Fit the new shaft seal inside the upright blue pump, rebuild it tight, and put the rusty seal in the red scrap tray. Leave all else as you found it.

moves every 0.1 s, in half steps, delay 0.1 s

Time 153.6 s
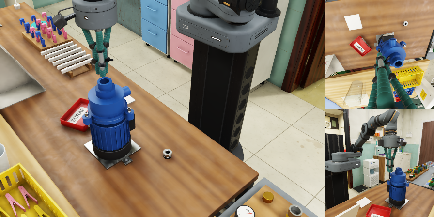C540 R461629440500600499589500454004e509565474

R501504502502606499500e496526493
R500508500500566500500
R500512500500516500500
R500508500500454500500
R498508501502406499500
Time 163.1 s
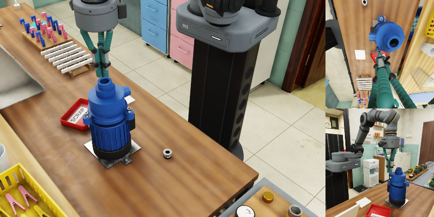C540 R461630440500600500497500400004e508548475

R502496499500500500500
R500490500500506500500
R501488502499548498500e507506503
R501494502497594499500e507512500
R501500502500612500500
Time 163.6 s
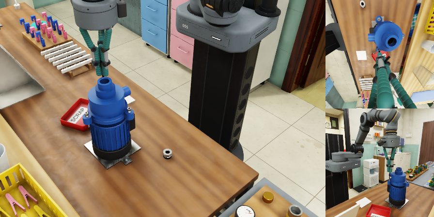C540 R461628440500600500472500404004e509549476

R500500500500616500500
R500500500499616498500
R502500499499616498500e503514498
R500500500499616498500
R500500500500616500500
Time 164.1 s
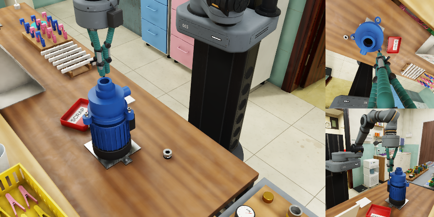C540 R462628440500600499402500482004e509551475

R499500498500616500500
R499500498499618498500e501518497
R502500499499618498500
R502500499500616500500
R499500498500616500500
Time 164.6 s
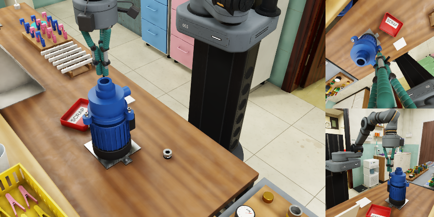C540 R462628440500600500441500581004e510555474

R499500498499618498500e499520498
R497500499497618499500
R498500501500618500500
R498500501500616500500
R500502500500616500500e501518497
